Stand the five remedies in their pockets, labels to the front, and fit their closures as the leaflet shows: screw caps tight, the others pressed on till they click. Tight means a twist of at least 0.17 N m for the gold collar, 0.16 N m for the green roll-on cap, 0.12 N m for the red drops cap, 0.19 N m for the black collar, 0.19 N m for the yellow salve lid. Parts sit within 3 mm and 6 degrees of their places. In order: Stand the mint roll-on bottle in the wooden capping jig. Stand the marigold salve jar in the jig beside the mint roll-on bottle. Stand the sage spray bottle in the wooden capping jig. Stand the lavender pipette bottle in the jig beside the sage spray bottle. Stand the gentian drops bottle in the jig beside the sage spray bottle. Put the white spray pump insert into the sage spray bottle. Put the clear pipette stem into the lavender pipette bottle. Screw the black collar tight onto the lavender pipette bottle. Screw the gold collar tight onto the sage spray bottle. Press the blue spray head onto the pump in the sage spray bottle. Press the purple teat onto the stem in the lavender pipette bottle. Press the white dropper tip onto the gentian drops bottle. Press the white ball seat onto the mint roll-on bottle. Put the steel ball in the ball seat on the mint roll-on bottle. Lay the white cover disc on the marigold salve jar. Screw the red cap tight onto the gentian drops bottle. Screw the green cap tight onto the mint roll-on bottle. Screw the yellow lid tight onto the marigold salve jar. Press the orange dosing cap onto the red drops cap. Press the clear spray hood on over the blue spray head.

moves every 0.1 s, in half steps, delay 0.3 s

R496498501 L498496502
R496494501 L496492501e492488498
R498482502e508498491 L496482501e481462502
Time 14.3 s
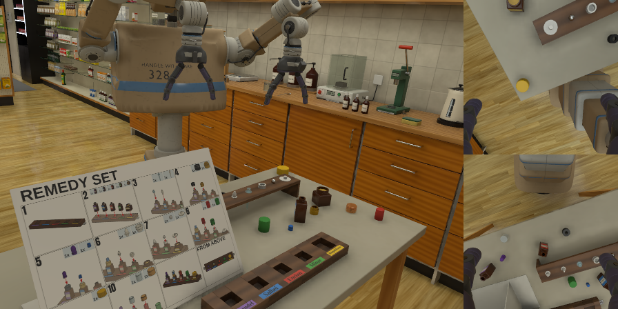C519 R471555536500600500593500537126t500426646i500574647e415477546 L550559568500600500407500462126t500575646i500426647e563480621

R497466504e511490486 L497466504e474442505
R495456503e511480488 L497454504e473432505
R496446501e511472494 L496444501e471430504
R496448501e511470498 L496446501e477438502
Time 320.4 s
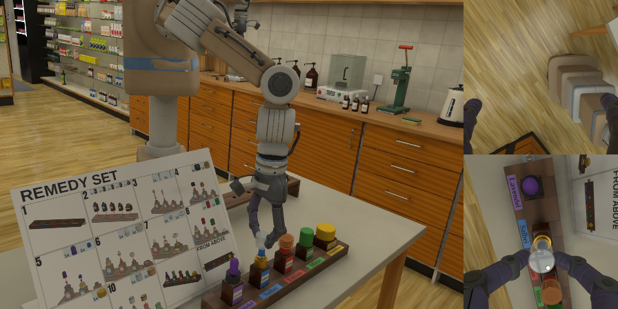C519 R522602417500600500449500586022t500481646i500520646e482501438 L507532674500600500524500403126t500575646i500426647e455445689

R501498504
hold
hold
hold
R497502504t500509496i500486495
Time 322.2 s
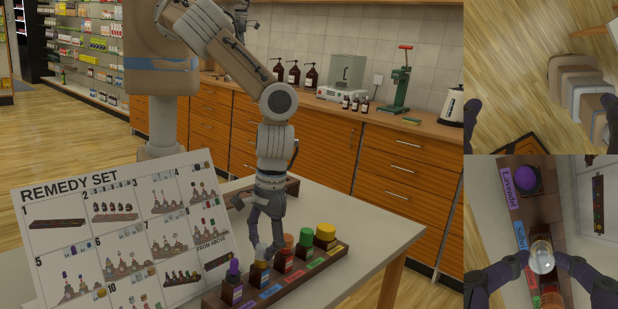C519 R523610418500600500449500586020t500482646i500519646e487504439 L507532675500600500524500403126t500575646i500426647e455445689

Rt500524488i500466482
Rt500525488i500464481
hold
hold
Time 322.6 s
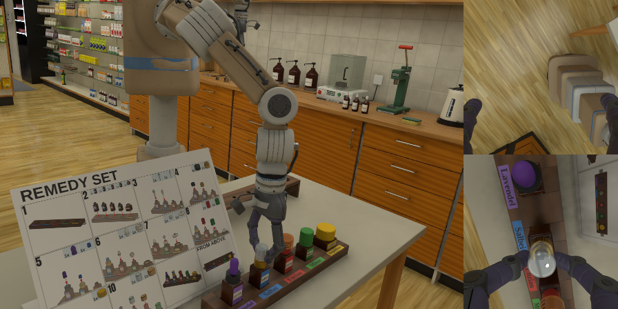C519 R524612418500600500449500586019t500483645i500518645e487505440 L507533675500600500524500403126t500575646i500426647e455445689

R494502501
R494496501
R494492499
R496486499
R498484502
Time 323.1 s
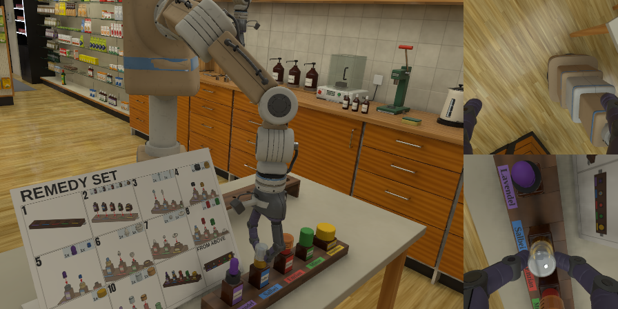C519 R523611418500600500449500586019t500483645i500518645e487504439 L508532674500600500524500403126t500575646i500426647e455445689

R497488504t500520492i500471487
R497492504t500513495i500480492
Rt500511496i500483494
hold
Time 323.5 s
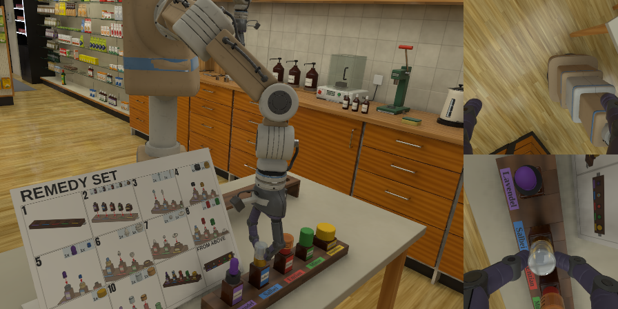C519 R523610418500600500449500586019t500483645i500518645e486503439 L507532674500600500524500403126t500575646i500426647e455445689

hold
hold
hold
R496494501
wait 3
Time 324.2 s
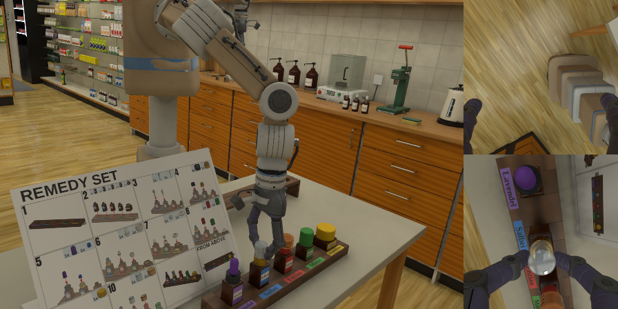C519 R523609418500600500449500586020t500482646i500519646e486503439 L507532674500600500524500403126t500575646i500426647e455445689

R498502502
R498508502
R498508502
Rt500509497i500486496
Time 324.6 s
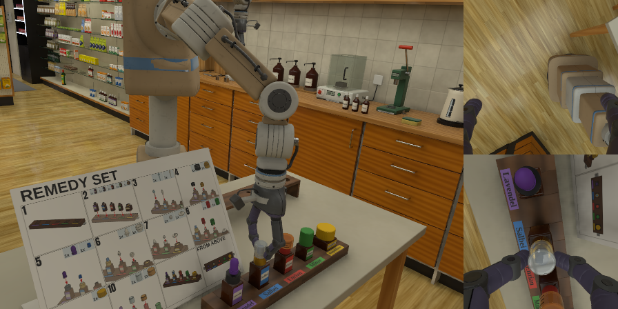C519 R523610418500600500449500586020t500482646i500519646e486503439 L507532674500600500524500403126t500575646i500426647e455445689

Rt500503499i500495499
Rt500499500i500501500
R496496501t500497500i500503500
R496490501t500495500i500505500
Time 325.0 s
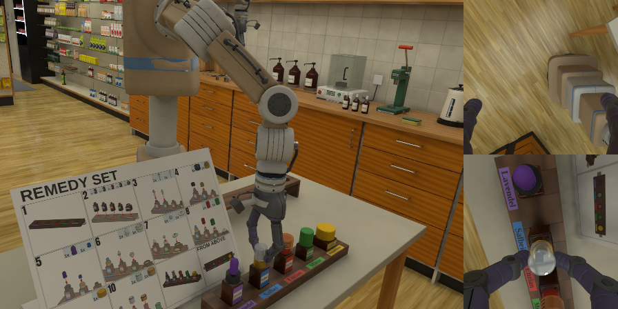C519 R523611418500600500449500586022t500481646i500520646e487504439 L507532674500600500524500403126t500575646i500426647e455445689

R498476502t500492500i500508500
R497460504i500506500
R495436505t500487500i500513500
R492418511
R480412529
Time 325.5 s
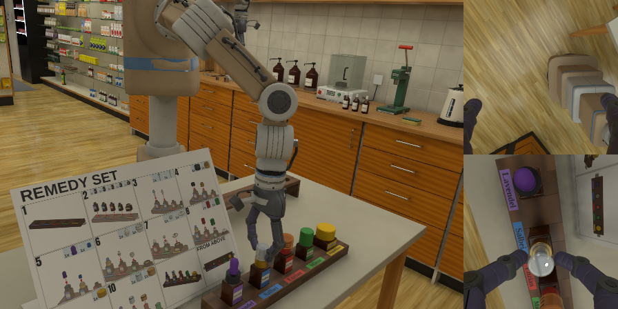C519 R523608418500600500449500586035t500474646i500526646e484502438 L508532674500600500524500403126t500575646i500426647e455445689

R468416547t500497500e439478490
R463438552e448480496
R465462552e462476498
R471482541e476478499
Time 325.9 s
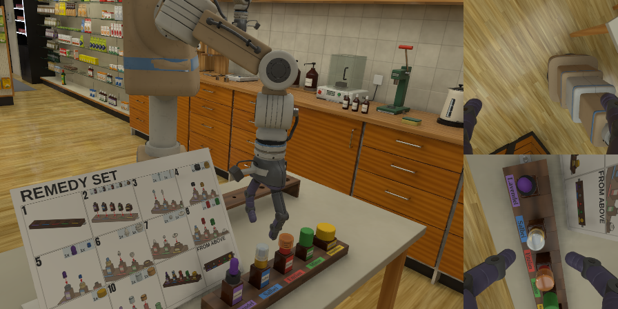C519 R520591422500600500449501586056t500463646i500536646e472496436 L507532674500600500524500403126t500575646i500426647e455445689

R480492529e489484502
R489496516e496492501 L498498502
R494496507500500500500
R497496504
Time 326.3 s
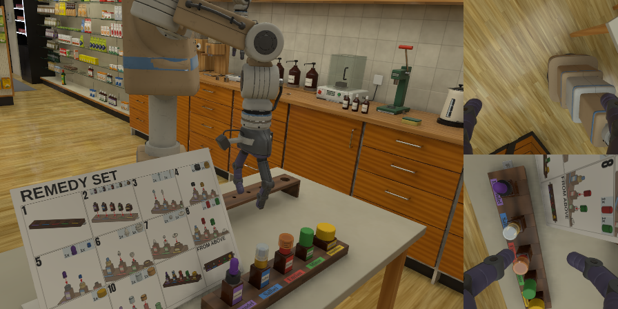C519 R514584432500600500449501586058t500463646i500537646e466491436 L507532674500600500524500403126t500575646i500426647e455445689

hold
hold
hold
hold
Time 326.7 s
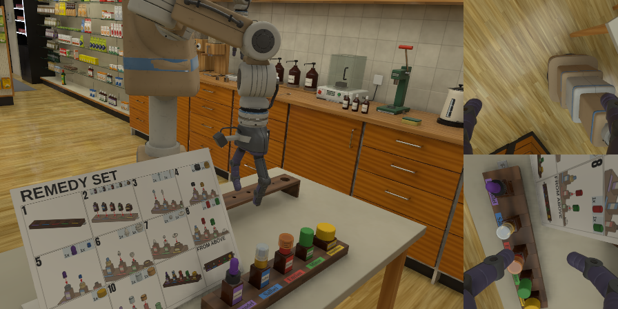C519 R513584433500600499449501586058t500463646i500537646e465491436 L507532674500600500524500403126t500575646i500426647e455445689

hold
hold
hold
hold
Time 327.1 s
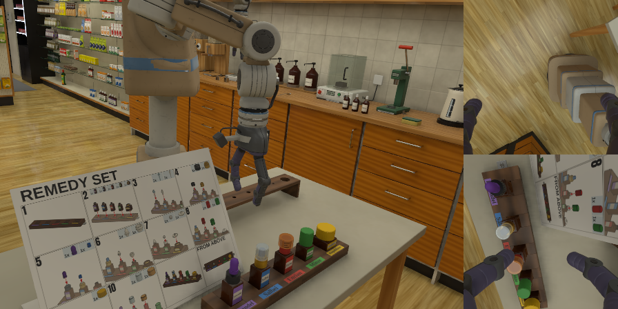C519 R513584433500600500449500586058t500463646i500537646e465491436 L507532674500600500524500403126t500575646i500426647e455445689

hold
hold
hold
hold
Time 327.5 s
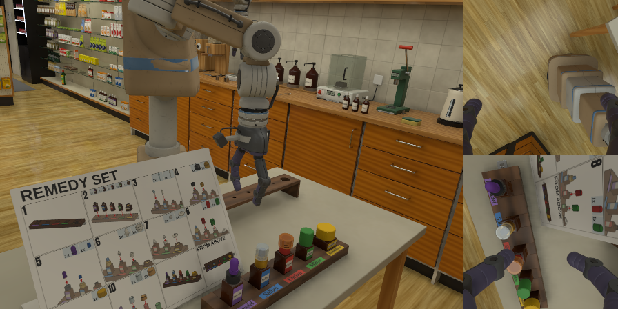C519 R513584433500600500449500586058t500463646i500537646e465491436 L507532674500600500524500403126t500575646i500426647e455445689

done
